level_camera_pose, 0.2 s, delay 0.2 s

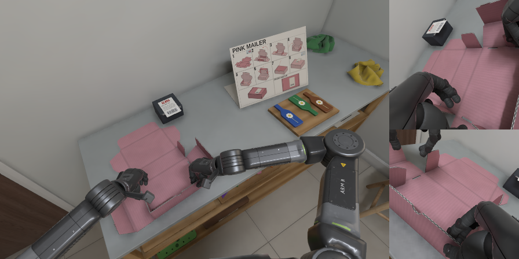R -51 756 336, -17 97 -19, -76 0 65, 0, tips 17 38 124, 25 53 126, 6 49 122, -10 43 56, -22 42 51. L -241 696 292, -2 100 0, -8 -1 -100, 35, tips 15 -22 124, 23 -72 126, 7 -71 125, -10 -40 66, -21 -40 59. Base. Camera 1561, -6 78 62, 100 8 0
R487689334483597481424500565000t500500500i500500500m500500500r500500500l500500500 L440674323498600500492499400035t500500500i500500500m500500500r500500500l500500500 B500500500

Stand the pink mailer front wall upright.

R487691334484597480424500565000t499519493i495486494m500497498l501499500 L432673329499600500462499408035t501501499
